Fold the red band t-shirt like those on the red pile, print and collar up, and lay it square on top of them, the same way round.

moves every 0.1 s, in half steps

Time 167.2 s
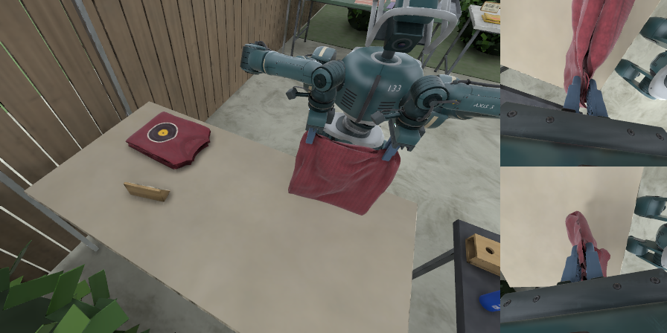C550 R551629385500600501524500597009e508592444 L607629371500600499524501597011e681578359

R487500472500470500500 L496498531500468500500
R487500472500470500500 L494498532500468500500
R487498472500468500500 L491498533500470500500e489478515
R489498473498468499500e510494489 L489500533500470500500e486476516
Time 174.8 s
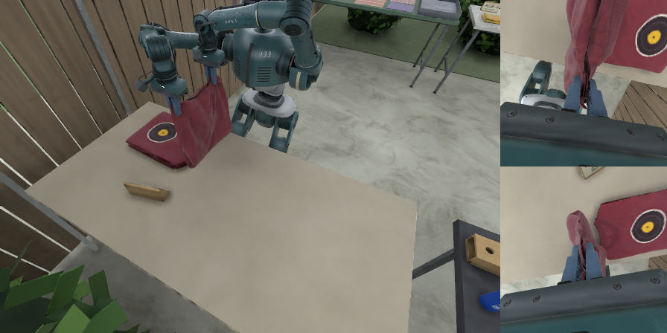C550 R438629417500600500412500547009e414593484 L465628468500600500412500548011e536559442

B500461500
B500462500
B500463500
B500464500
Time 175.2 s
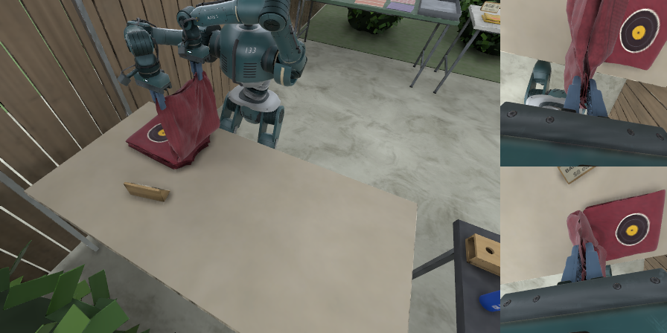C550 R425629425500600500412500547009e399593492 L452628475500600500412500548011e521559450

B500464500
B500465500
B500466500
B500467500
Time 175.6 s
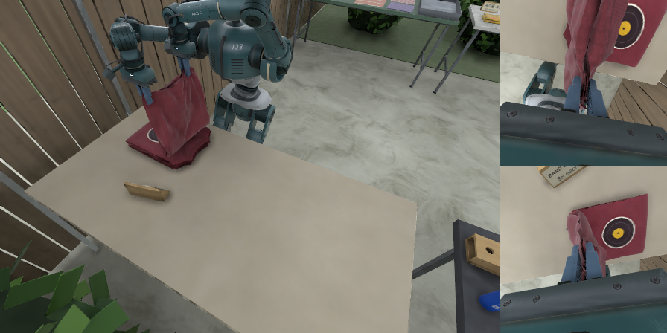C550 R410629433500600500412500547009e385593499 L437628484500600500412500548011e508559457

B500468500
B501469500
B501470500
B500472500
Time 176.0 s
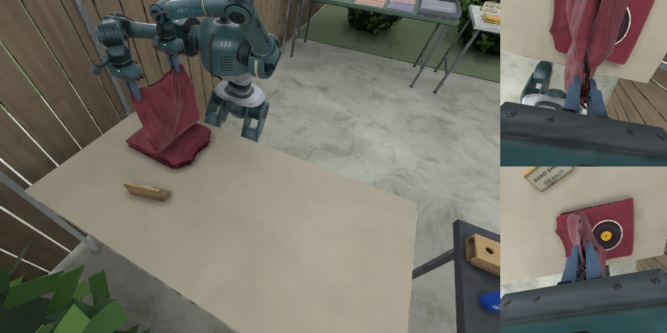C550 R397629439500600500412500547009e373593506 L425628490500600500412500548011e495559463

B500474500
B500475500
B500476500
B500477500
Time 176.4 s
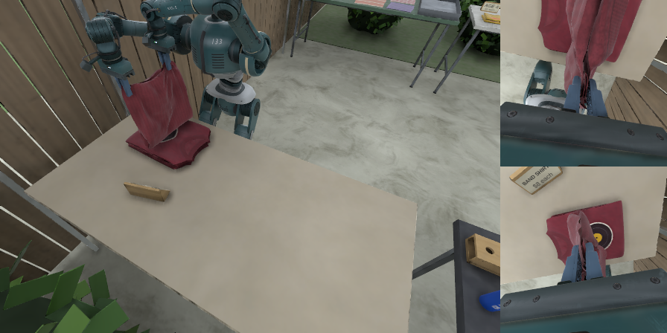C550 R388629444500600500412500547009e363593511 L415628495500600500412500548011e486559469

B500479500
B500480500
B500482500
B500484500
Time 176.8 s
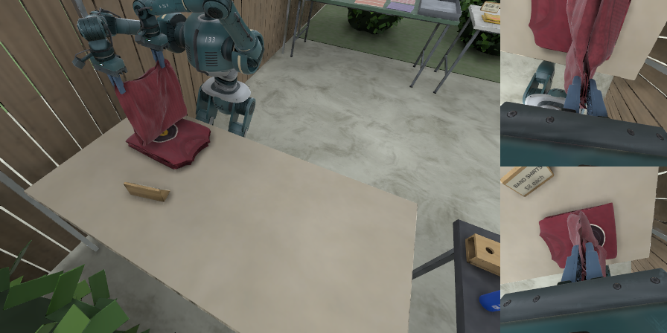C550 R380629448500600500412500547009e355593515 L408628499500600500412500548011e478559473

B500486500
B500487500
B500489500
B500491500
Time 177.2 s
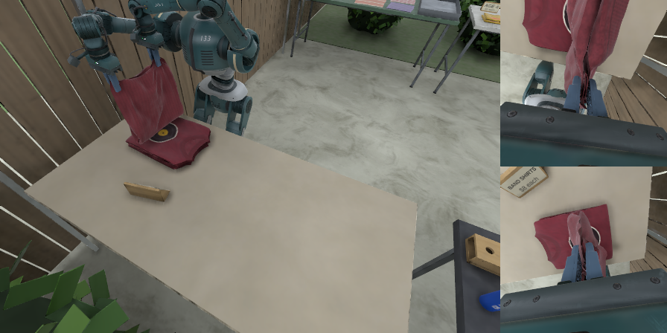C550 R376629451500600500412500547009e350593518 L403628502500600500412500548011e473559476

B500493500
B500495500
B500496500
hold
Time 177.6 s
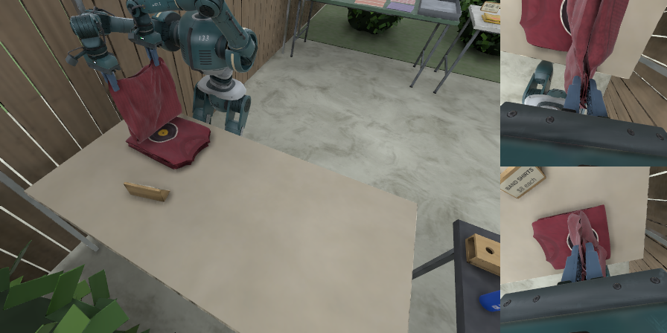C550 R374629452500600500412500547009e348593519 L401628503500600500412500548011e471559477

hold
hold
hold
hold
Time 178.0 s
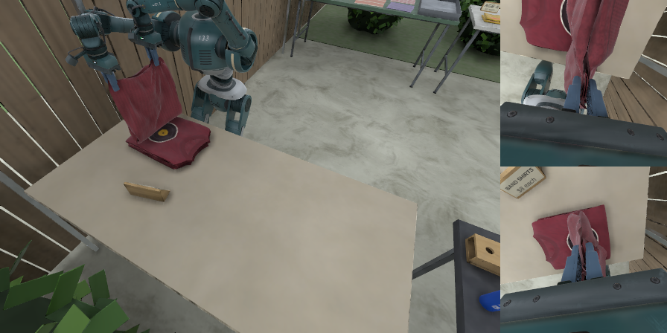C550 R374629452500600500412500547009e348593519 L401628503500600500412500548011e470559477

hold
hold
hold
hold
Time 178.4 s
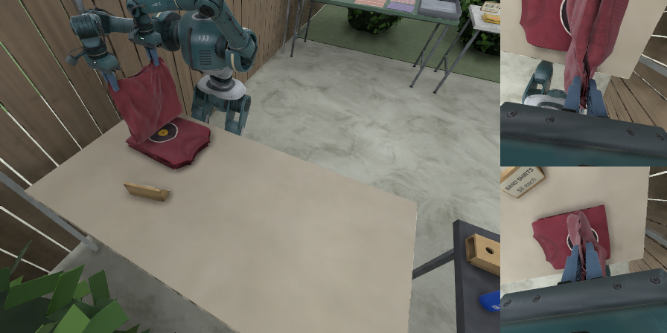C550 R374629452500600500412500547009e348593519 L401628503500600500412500548011e470559477

hold
hold
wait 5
Le494516480
Le490534460
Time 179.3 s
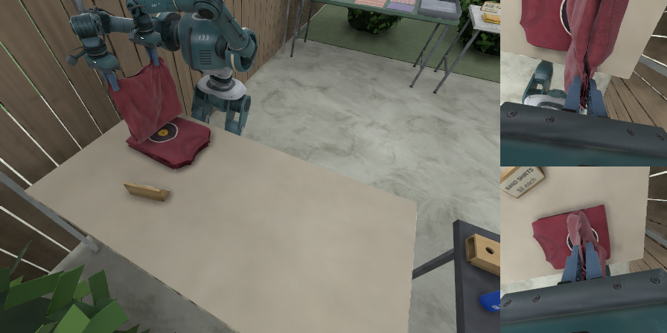C550 R374629452500600500412500547009e348593519 L401628503500600500412500548011e470561475

L500502500e485544456
Le484548459
Le483550461
R496498503 L496500503e481540474
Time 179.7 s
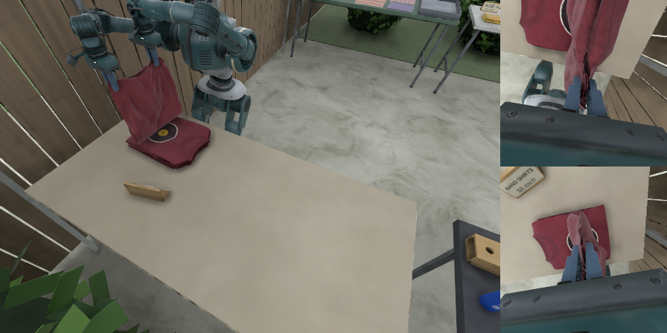C550 R374629452500600500412500548009e348593519 L401628503500600500412500547011e467571466

R490500507 L489500508e481520493
R482500514 L482500514
R476500518 L476500518
R475500517 L474500519
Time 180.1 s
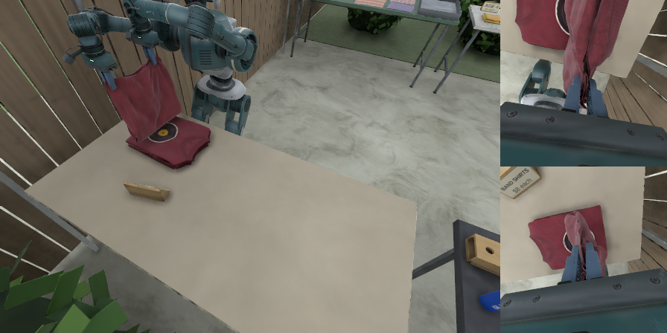C550 R370629455500600500412500547009e345594522 L397628506500600500412500547011e462574467

R472500518e484488525 L472500518
R469500519e484482530 L469500519
R468500521 L468502522
R467502520 L466502522
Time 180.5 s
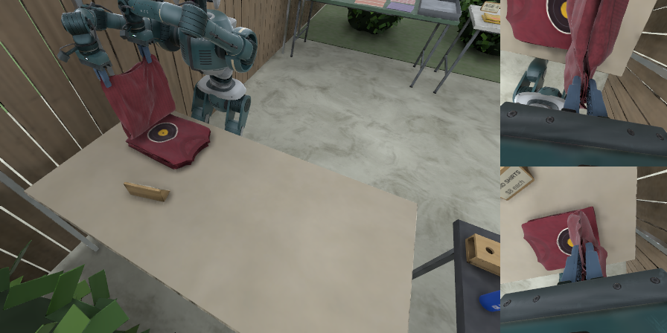C550 R363629459500600500412500548009e341592528 L390628510500600500412500547011e456574471

R467502520 L467502520
R468502521 L467502518
R469502519 L470502517
R471504515 L473506516
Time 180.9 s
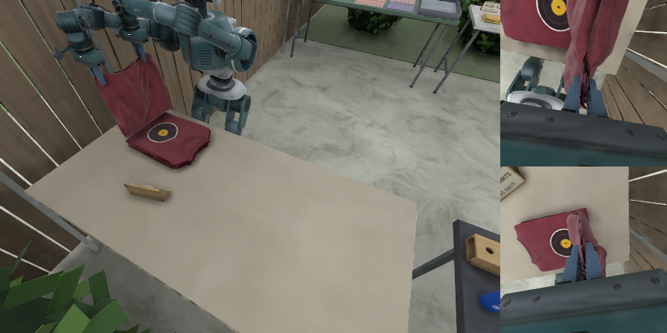C550 R356630463500600500412500547009e337593533 L383629514500600500412500547011e449576477

R474510512 L474510514
R477512511 L477512511e482504520
R480512510 L481512509
R488510507 L488510507
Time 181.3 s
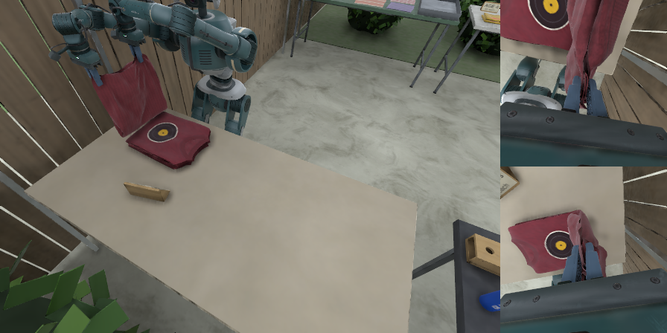C550 R351632466500600500412500547009e334595536 L379631516500600500412500547011e445578481

hold
hold
R500498500 L500498500
hold
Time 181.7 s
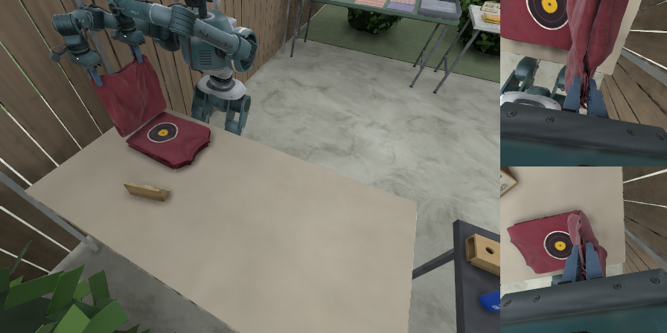C550 R351633466500600500412500547009e334595537 L378632517500600500412500547011e444578481

hold
hold
R500500500
hold
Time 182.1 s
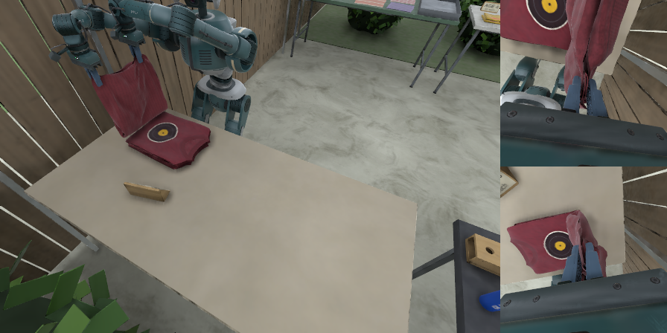C550 R351633466500600500412500547009e334595537 L378632517500600500412500547011e444578481

L500500500
hold
hold
hold
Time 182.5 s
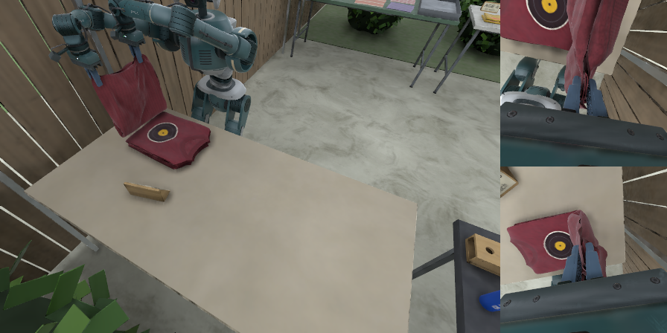C550 R351633466500600500412500547009e334595537 L378632517500600500412500547011e444578481

hold
hold
hold
hold
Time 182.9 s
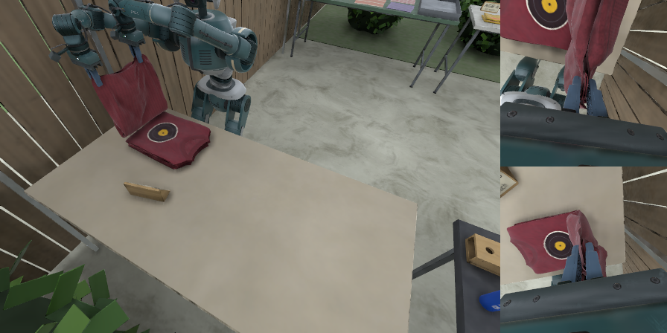C550 R351633466500600500412500547009e334595537 L378632517500600500412500547011e444578481

R497508496 L499508497
R496516494 L496516494
R498520495 L499520493
R501520494 L503522495
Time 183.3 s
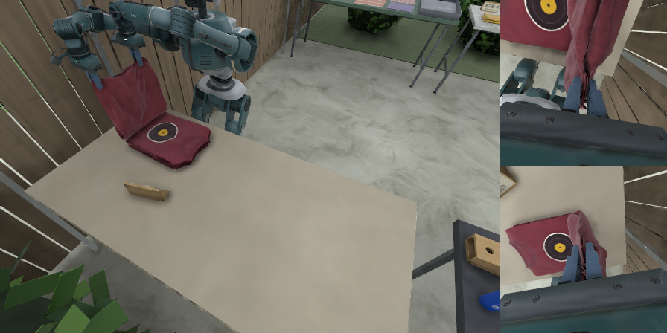C550 R350636465500600500412500547009e334597536 L378635516500600500412500547011e444580480

R511522492 L512520493
R519522487 L521522488
R525522485 L525524485
R526524486499498497500 L527524484
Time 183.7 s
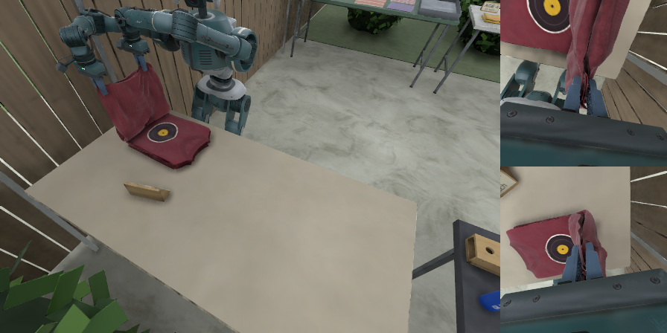C550 R355641462500600500412500547009e335599534 L382640513500600500412500547011e446581476

R528526487 L526524486
R528524487500500500500 L526524486e520496481
R529526485 L529526485
R529526485 L531526486
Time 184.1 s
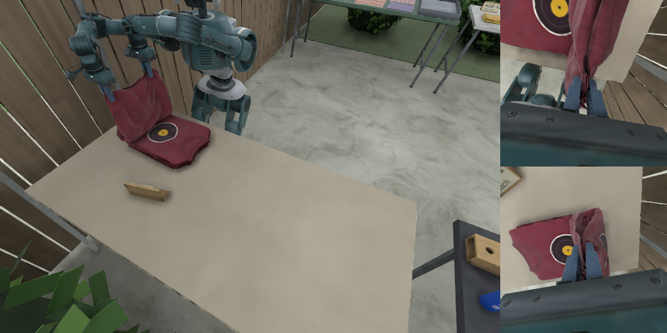C550 R361647459500600500412500547009e336601530 L388646510500600500412500547011e451580471

R529526485 L529526485
R529528485 L529528485
R529528485 L529528485
R526526486 L526526486
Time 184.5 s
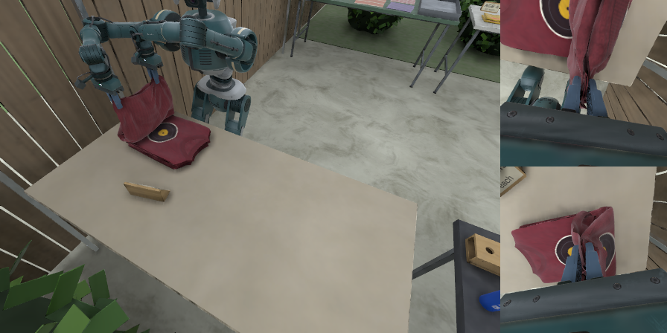C550 R367653456500600500412500547009e339603526 L394652506500600500412500547011e455582466

R524526487e512504484 L526526486
R524526487 L526526488
R524522487 L525524489
R523522489 L522520490
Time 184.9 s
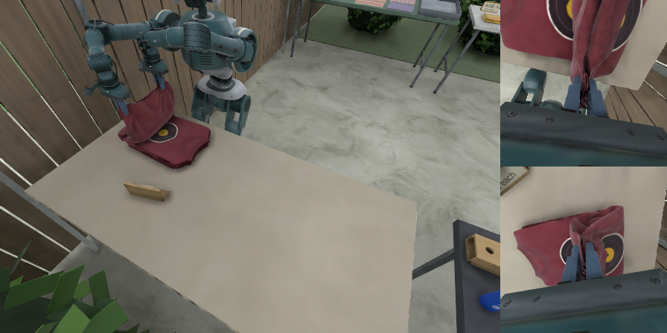C550 R372659453500600500412500547009e342605522 L400658504500600500412500547011e459583462

R520520490 L518520489
R518518491 L518518491
R514516493 L517516492
R511514494 L511514494
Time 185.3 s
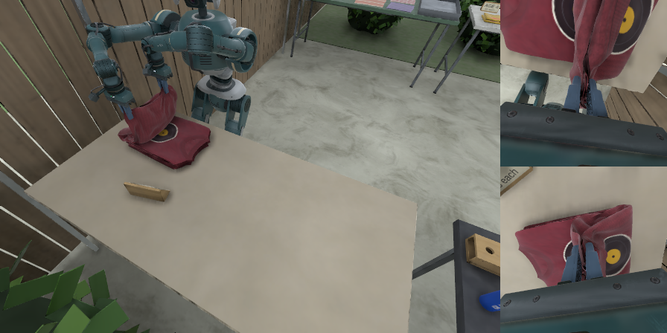C550 R376662451500600500412500547009e344607519 L403661502500600500412500547011e461585459

R508508497 L506508496
R503502499
hold
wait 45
R506500496 L506500496
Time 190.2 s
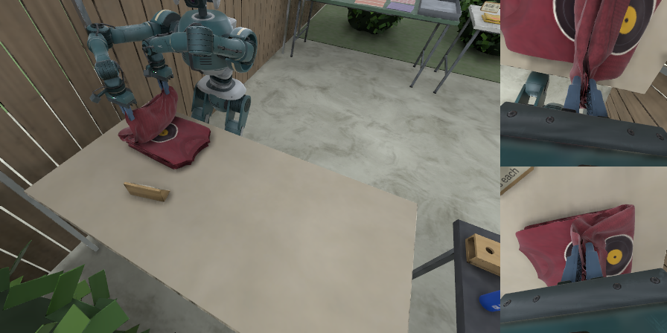C550 R377663451500600500412500547009e344607518 L404662501500600500412500547011e462585459

R512502493 L511502494
R516502490 L517502492e512490497
R518502491 L519502491e515490496
R520502490 L520502490
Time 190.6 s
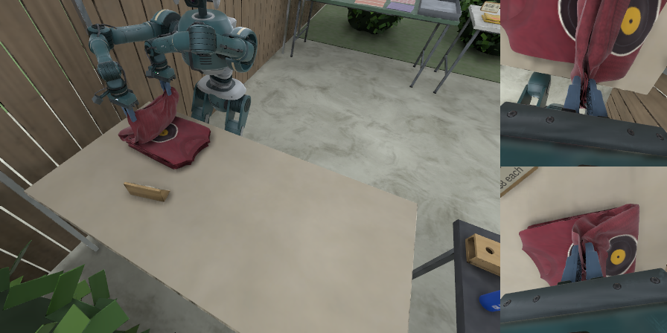C550 R380663449500600500412500547009e346607516 L407662500500600500412500547011e465584457

R523504489 L523502489
R524502487 L524502487
R523502489 L524502487
R520502490 L523502489
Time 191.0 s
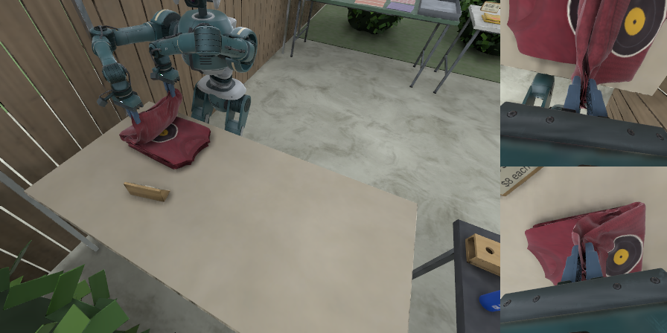C550 R385664446500600500412500547009e350608513 L412663497499600500412500547011e470584455

R518502489 L519502491499500497500
R518502491 L515502492
R514502493 L512502493
L508500497
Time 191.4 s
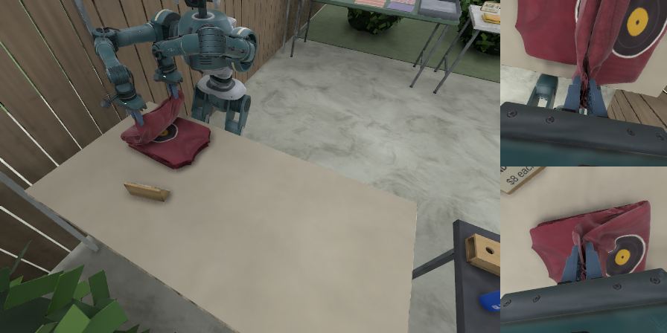C550 R389665444500600500412500547009e353608510 L416664495501600500412501547011e473584453

hold
hold
L500500500
hold
hold
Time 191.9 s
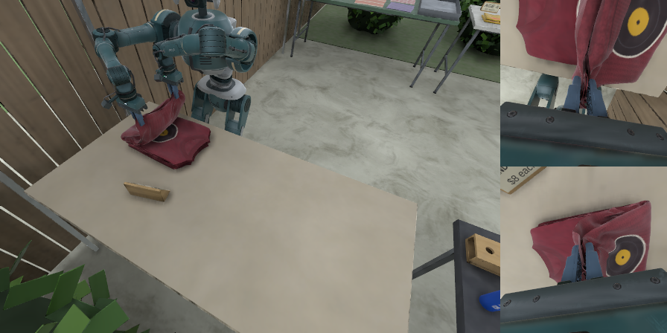C550 R389665444500600500412500547009e353608510 L416664495501600500412501547011e473584453

hold
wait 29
R511502494 L509502495
R520504490 L519504491
R526506488 L524508487501498503500
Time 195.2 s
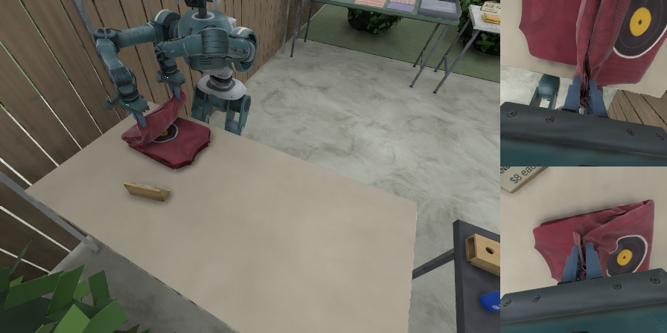C550 R391665443500600500412500547009e355608509 L418664494501600500412501547011e475584452

R525510489502500501500 L524510487
R522516490501500503500 L522516490502500501500
R520522490501500503500 L522522490501500503500
R520528490501500503500 L522528490503498504500
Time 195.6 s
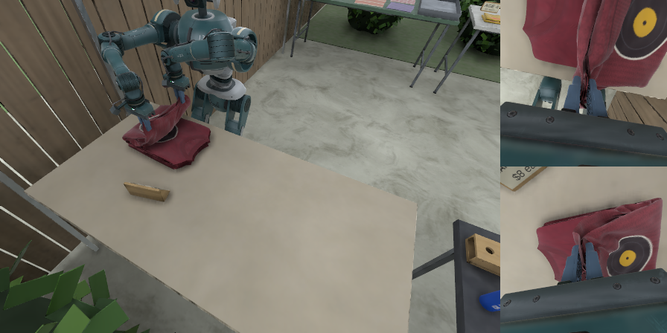C550 R396669440498600501412498547009e360610505 L424668491498600501412498547011e480586450

R520534490503500504500 L520532490503498504500
R520536490502500505500 L519536491503500504500
R519536491502500505500 L519536491502500505500e518514491
R519536491502500505500 L519536491502500505500e520514490
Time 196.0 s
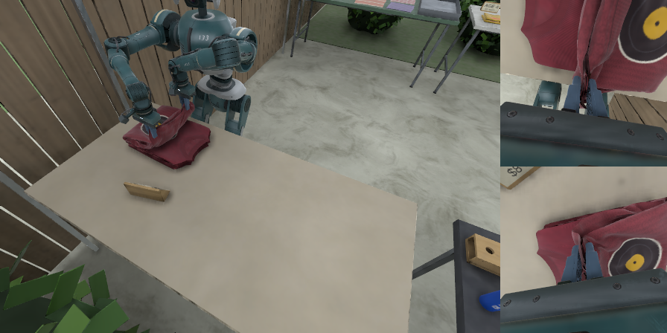C550 R401677438495600503412494547009e366614502 L428676489494600503412494547011e485590447

R518534491504500506500 L519534493504500506500e523518489
R517534492504500506500 L517534492504500506500
R517534492504498506500 L517534492504500506500
R514532493503498508500 L516532494504500506500
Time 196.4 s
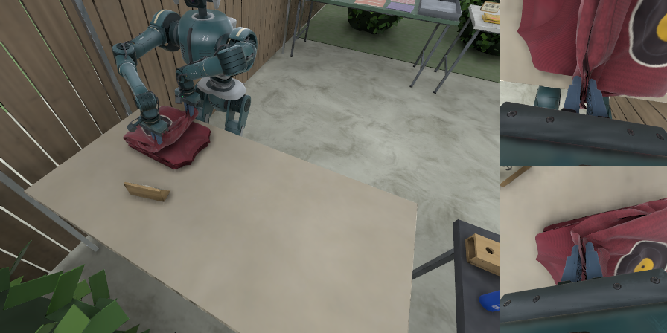C550 R404685437490599506412488547008e373618499 L431684487490599506412488547011e490594444

R513532495503500508500 L514530493504498506500
R511528494502500505500 L511528494503500508500
R510528493502500505500 L511528494503500508500
R510524493502500505500 L509524495504500506500
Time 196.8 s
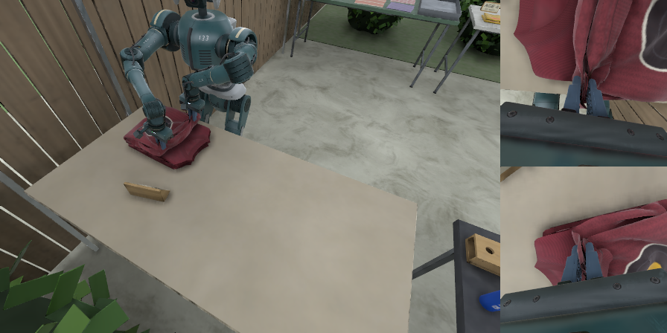C550 R407691435485599508413483547008e380622496 L434690486484598508413482546011e495600442

R509522495502500505500 L508522497503500504500
R506520496502500505500 L506520496502500505500
R505516498503500504500 L505516498
L504510500
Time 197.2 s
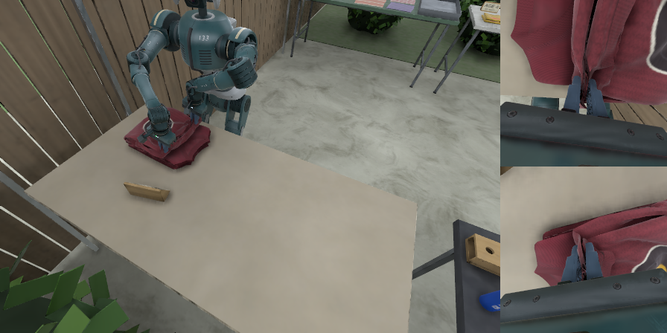C550 R408695435482598510414480547009e386625495 L435694485482598510414479546011e498603441

hold
R498500499 L500500500
hold
hold
hold
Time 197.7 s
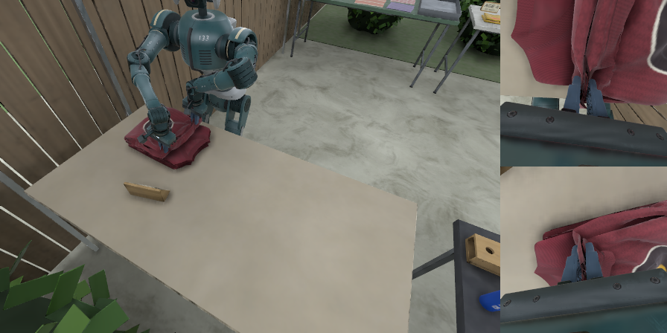C550 R408695435482598510414479547009e386625495 L435694485482598509414479546011e498604441

hold
hold
hold
hold
L500500500502500501500
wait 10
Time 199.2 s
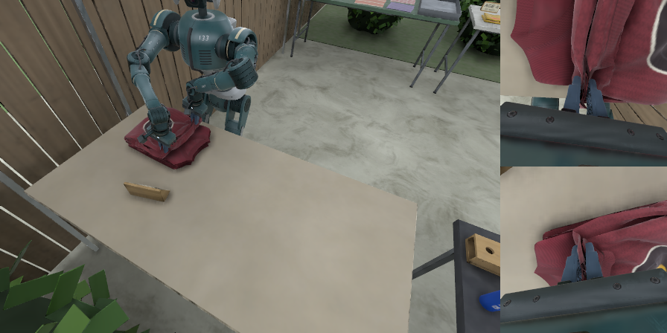C550 R408695435482598510414480547009e386625495 L435694485481598510414479546011e498604441

R503504499495498502510 L501502498499500497510
R505508498491498500520 L504504497497500496519
R506508496489500499500 L507504494498500495500
R511504496488500497511 L511502494497500492508
